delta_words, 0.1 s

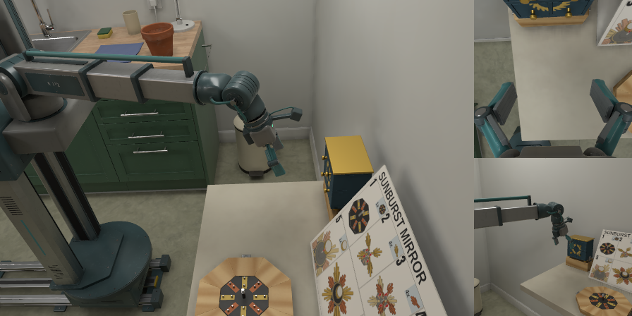R 55 614 744, 37 93 -2, -5 0 -100, 96. Camera 1619, -6 62 78, 100 9 0

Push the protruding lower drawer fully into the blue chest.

done
